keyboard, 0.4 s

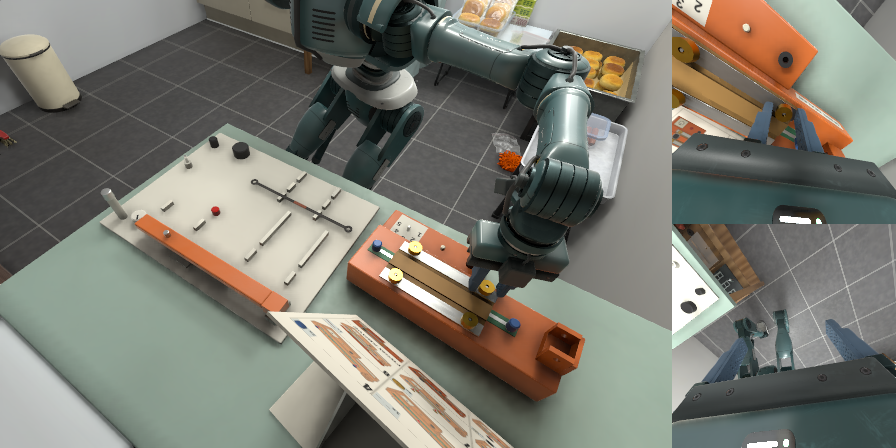R -372 293 911, 0 100 0, -64 0 77, 110. L 246 479 260, 0 100 0, 97 0 -23, 32. Base. Camera 561, 2 79 62, 100 -2 0

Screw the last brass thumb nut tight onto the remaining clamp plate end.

L> q48
